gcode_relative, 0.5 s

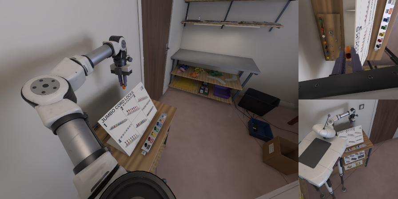R 805 1 330, -9 5 -99, -49 -87 0, 15. Base. Camera 251 -21 676, 72 -19 -66, -25 -97 0

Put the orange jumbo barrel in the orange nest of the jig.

G91 G1 X-46.8 Y-93.8 Z-49.0 A0.3 B0.1 C-5.4 S0.0
